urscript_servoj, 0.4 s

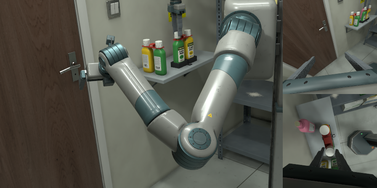R joints -36 90 48 106 -87 102 158, 429 -606 199, 0 0 -100, -62 79 0, 46. L joints 20 59 5 125 -86 75 -23, 542 310 241, 48 -66 -58, -84 -52 -11, 128. Torso joints 726. Base. Camera 53 1425 682, 27 -88 -38, -96 -26 -9
servoj([-0.6235, 1.5718, 0.8382, 1.8549, -1.5130, 1.7773, 2.7657]) # right
rq_move(164) # right
servoj([0.3530, 1.0360, 0.0866, 2.1785, -1.4998, 1.3080, -0.3991]) # left
rq_move(0) # left
set_torso([0.726])
set_base([0.000, 0.000, 0.0000])

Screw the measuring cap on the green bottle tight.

servoj([-0.5842, 1.5722, 0.7975, 1.8558, -1.5124, 1.7752, 1.7743]) # right
set_base([0.000, 0.000, -0.0002])
